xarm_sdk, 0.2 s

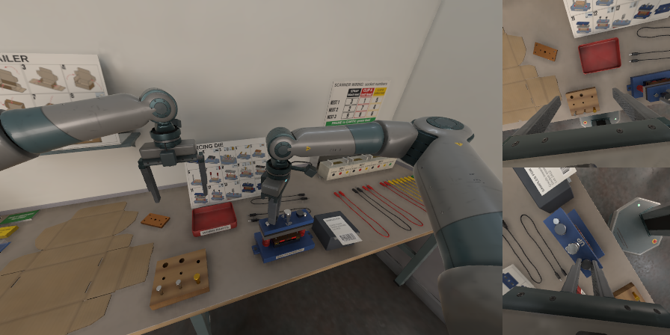R 513 -188 956, 0 0 -100, -77 64 0, 24. L 586 89 1047, 0 0 -100, 0 -100 0, 128. Base. Camera 145 -22 1376, 84 -20 -50, -24 -97 0
right.set_servo_cartesian([513.1, -188.4, 955.8, -180.0, 0.1, -130.1])
right.set_gripper_position(162)
left.set_servo_cartesian([586.3, 89.0, 1046.7, -179.9, 0.1, 0.1])
left.set_gripper_position(850)
base.move(0.0, 0.0, 0.0)

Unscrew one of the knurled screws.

right.set_servo_cartesian([512.4, -188.5, 957.2, -180.1, 0.0, -128.4])
right.set_gripper_position(3)
left.set_servo_cartesian([586.1, 88.9, 1046.9, -179.9, 0.1, 0.1])
base.move(-0.1, 0.1, 0.0)
